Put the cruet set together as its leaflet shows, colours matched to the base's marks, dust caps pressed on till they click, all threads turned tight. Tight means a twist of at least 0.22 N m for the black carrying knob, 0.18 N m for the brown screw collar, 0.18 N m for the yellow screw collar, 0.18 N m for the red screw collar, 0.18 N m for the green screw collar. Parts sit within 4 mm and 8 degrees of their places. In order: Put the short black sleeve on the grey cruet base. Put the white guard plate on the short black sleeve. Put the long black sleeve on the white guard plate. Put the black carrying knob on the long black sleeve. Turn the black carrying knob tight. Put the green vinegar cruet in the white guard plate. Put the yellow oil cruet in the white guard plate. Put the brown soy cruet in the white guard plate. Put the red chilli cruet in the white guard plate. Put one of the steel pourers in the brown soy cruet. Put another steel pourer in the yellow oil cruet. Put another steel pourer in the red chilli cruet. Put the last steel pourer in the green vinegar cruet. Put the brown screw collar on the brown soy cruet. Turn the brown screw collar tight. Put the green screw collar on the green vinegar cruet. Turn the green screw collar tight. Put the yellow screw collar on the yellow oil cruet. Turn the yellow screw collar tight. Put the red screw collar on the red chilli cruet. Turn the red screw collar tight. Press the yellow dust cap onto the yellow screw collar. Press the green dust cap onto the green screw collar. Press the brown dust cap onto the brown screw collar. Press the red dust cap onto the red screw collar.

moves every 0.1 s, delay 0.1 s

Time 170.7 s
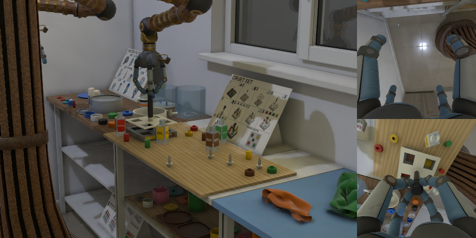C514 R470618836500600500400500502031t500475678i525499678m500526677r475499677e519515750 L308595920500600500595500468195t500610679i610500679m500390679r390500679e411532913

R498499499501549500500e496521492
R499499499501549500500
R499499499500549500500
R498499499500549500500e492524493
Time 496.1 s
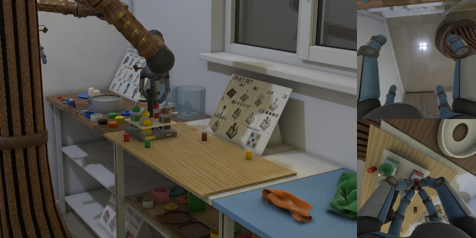C514 R474632852500600500597500523026t500478679i522500679m499523679r479501679e484571749 L308595920500600500595500468195t500610679i610500679m500390679r390500679e411532912

R500498498500460500500m501498499e520480503
R500499498500463500500
R500501499500474501500r502500499
R500505499500489501500r503500498
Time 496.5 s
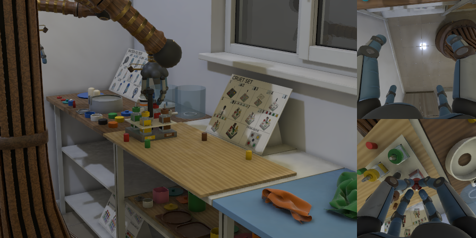C514 R474632852500600500572500569025t500478679i521500679m500523679r475500681e491564749 L308595920500600500595500468195t500610679i610500679m500390679r390500679e411532912

R499506499500509500500
R499503498500530500500e487513500
R499503498500540500500i501501501r502500499
R500503498500538500500i502501501m500499500e483515501
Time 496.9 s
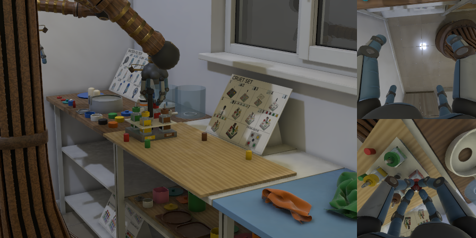C514 R474633852500600500586500551025t500478679i520499678m500523679r476500680e489566749 L308595920500600500595500468195t500610679i610500679m500390679r390500679e411532912

R500501498500527499500r503499498
R500497498500513499500
R499495498500493500500t500501501r503499499
R499496498500471500500r501500500e516485504
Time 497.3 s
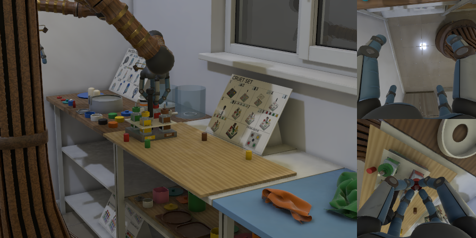C514 R474633852500600500598500522025t500478679i521500679m500522679r478500678e484571748 L308595920500600500595500468195t500610679i610500679m500390679r390500679e411532912

R500498499500461500500r500500501e520480505
R501499499500463500500
R500501498500474500500t500499499r499500500
R499505498500489500500
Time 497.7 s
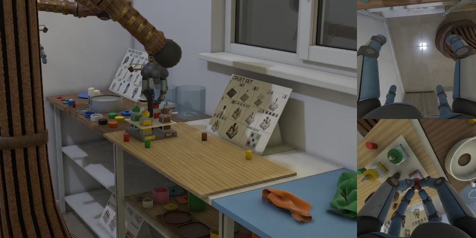C514 R474632852500600500572500570023t500479679i522500679m500522679r479500679e491565749 L308595920500600500595500468195t500610679i610500679m500390679r390500679e411532912

R499506499500509500500
R499503499500531500500e488512501
R499503498500540500500t500500501
R499503498500538500500r500500501
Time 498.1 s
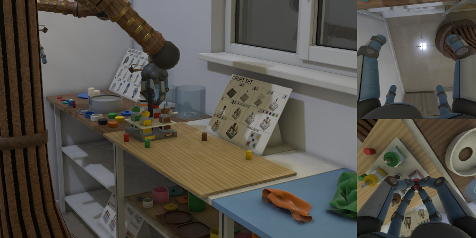C514 R474633852500600500586500551024t500478678i522500679m500522679r478500678e489566749 L308595920500600500595500468195t500610679i610500679m500390679r390500679e411532912

R499501498500527500500
R500497498500513500500
R500496498500493500500e507493502
R500497499500470500500e517483503
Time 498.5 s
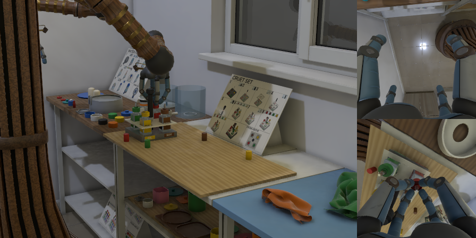C514 R474633852500600500597500523024t500478679i522500679m500522679r478500679e484571748 L308595920500600500595500468195t500610679i610500679m500390679r390500679e411532912

R500498499500460500500
R500498498500464500500
R499501498500475500500e511488503
R499505499500489500500
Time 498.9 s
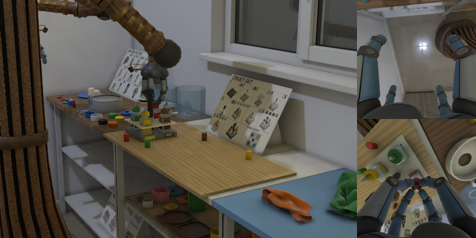C514 R474632852500600500572500569024t500478679i522500679m500522679r478500679e490565749 L308595920500600500595500468195t500610679i610500679m500390679r390500679e411532912

R499505499500508501500
R499503498501530501500
R499503498501541500500e482518499
R499503499500539500500i499500500
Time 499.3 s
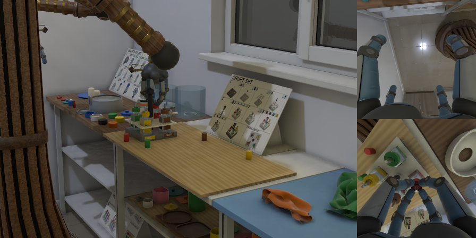C514 R474633852500600500586500551024t500479679i522500679m500522679r478501679e489566749 L308595920500600500595500468195t500610679i610500679m500390679r390500679e411532912

R499501499500527500500r500499499
R500497498500512499500
R500496498500493499500t500499499
R499496499500471500500e516485503
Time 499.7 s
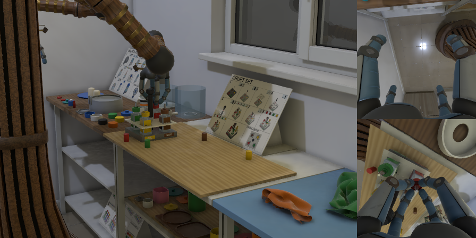C514 R474633852500600500597500524024t500478679i521500679m500522679r479500678e484571748 L308595920500600500595500468195t500610679i610500679m500390679r390500679e411532912

R499498499500461500500i501500500r500500501e520480504
R501499498500463500500t500500501
R500501498500474501500
R500505499500489501500
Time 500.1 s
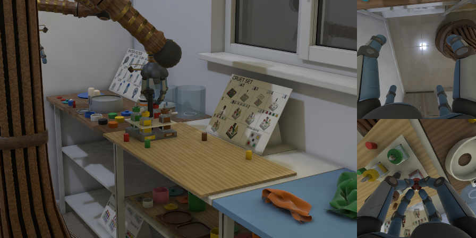C514 R474633852501600500572500569025t500478679i522500679m500522679r478500679e491565749 L308595920500600500595500468195t500610679i610500679m500390679r390500679e411532912

R499506499500509500500
R499503498500530500500e488512500
R499503498500540500500
R499503499500538500500
